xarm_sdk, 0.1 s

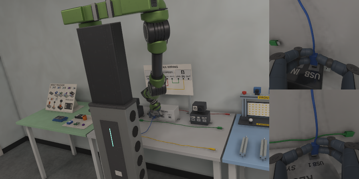R 450 64 785, 10 22 -97, -18 96 20, 8, tips 0 -11 126, 12 13 129, -12 16 131. L 446 337 784, 11 -25 -96, 13 96 -23, 8, tips 0 13 126, 12 -11 129, -12 -15 131. Base. Camera -1035 -763 1576, 80 53 -29, 51 -85 -15
right.set_servo_cartesian([449.7, 64.0, 784.6, 168.1, 8.0, -170.8])
right.set_gripper_position(57)
right.move_thumb(0.0, -11.4, 126.5)
right.move_index(11.5, 12.6, 129.3)
right.move_middle(-11.5, 15.7, 131.3)
left.set_servo_cartesian([445.6, 336.8, 784.0, -166.5, 7.7, 174.3])
left.set_gripper_position(56)
left.move_thumb(0.0, 12.6, 126.1)
left.move_index(11.5, -10.8, 129.4)
left.move_middle(-11.5, -14.9, 131.1)
base.move(0.0, 0.0, 0.0)

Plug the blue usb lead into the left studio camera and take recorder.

right.set_servo_cartesian([457.2, 63.9, 785.3, 167.8, 7.8, -170.9])
right.set_gripper_position(0)
right.move_thumb(0.0, 0.9, 119.1)
right.move_index(11.5, 2.0, 123.5)
right.move_middle(-11.5, 0.2, 122.7)
left.set_servo_cartesian([453.6, 336.8, 785.1, -165.9, 7.6, 174.4])
left.set_gripper_position(0)
left.move_thumb(0.0, 0.3, 118.7)
left.move_index(11.5, -0.3, 123.2)
left.move_middle(-11.5, -0.3, 123.0)
base.move(0.0, 0.1, 0.0)
